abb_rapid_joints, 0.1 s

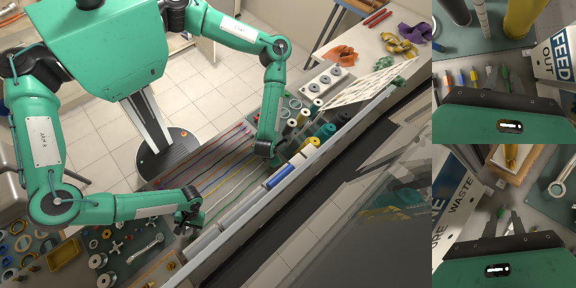R joints 81 18 -123 81 -122 71 -49, 654 -170 36, 32 -38 -87, -77 -64 0, 33. L joints 73 38 -106 82 -128 79 -52, 654 345 50, 18 47 -87, 94 -35 1, 29. Torso joints 788. Base. Camera 756 -107 923, -35 28 -89, 63 78 0
T_ROB_R: MoveAbsJ [81.2,17.9,-122.9,81.5,-122.3,71.0,-49.1], vmax, fine, tool0;
T_ROB_R: g_MoveTo 33.0;
T_ROB_L: MoveAbsJ [73.1,37.8,-105.9,81.9,-127.9,78.9,-52.1], vmax, fine, tool0;
T_ROB_L: g_MoveTo 29.0;
Set_torso [788.0];
Set_base [0.0,0.0,0.0];

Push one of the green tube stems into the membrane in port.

T_ROB_R: MoveAbsJ [81.2,17.6,-122.5,78.7,-121.5,70.0,-51.4], vmax, fine, tool0;
T_ROB_L: MoveAbsJ [73.1,37.8,-105.9,82.0,-127.9,78.9,-52.1], vmax, fine, tool0;
Set_base [0.0,-0.1,0.0];
